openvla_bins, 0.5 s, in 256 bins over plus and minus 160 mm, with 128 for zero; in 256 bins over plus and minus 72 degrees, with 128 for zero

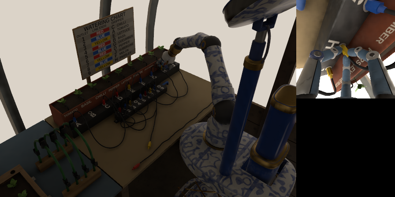R 92 -218 1814, -38 43 82, -62 -77 12, 12, tips 0 -18 147, 10 8 143, -8 7 141. Base. Camera 1037, -1 -79 -62

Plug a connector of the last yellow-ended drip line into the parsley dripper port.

128 112 115 128 128 128 0 128 128 128 129 129 129 128 128 128 128 128 128
